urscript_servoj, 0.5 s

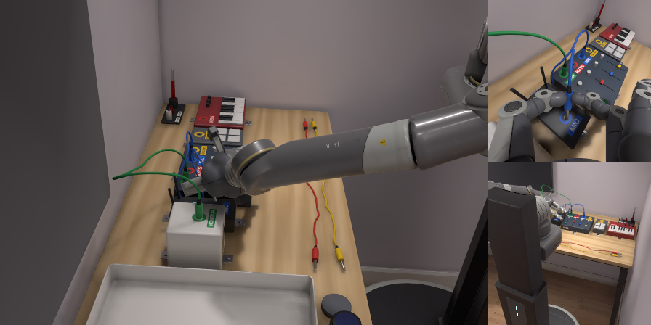R joints -80 90 -67 88 -140 -46 -2, 667 188 907, 50 -64 -59, -73 -67 11, 5, tips 0 -17 157, 30 121 160, 0 12 160, -30 123 158. Torso joints 850. Base. Camera 436 1126 1564, 13 -83 -54, -98 -18 4
servoj([-1.3932, 1.5652, -1.1675, 1.5364, -2.4452, -0.8098, -0.0330])
rq_move(246)
set_thumb([0.000, -0.017, 0.157])
set_index([0.030, 0.121, 0.160])
set_middle([0.000, 0.012, 0.160])
set_ring([-0.030, 0.123, 0.158])
set_torso([0.850])
set_base([0.000, 0.000, 0.0000])

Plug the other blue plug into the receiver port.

servoj([-1.3748, 1.6033, -1.1530, 1.5147, -2.4366, -0.7818, -0.0321])
rq_move(255)
set_thumb([0.000, -0.002, 0.149])
set_index([0.030, 0.126, 0.155])
set_middle([0.000, -0.013, 0.143])
set_ring([-0.030, 0.127, 0.155])
set_base([0.000, 0.000, 0.0001])
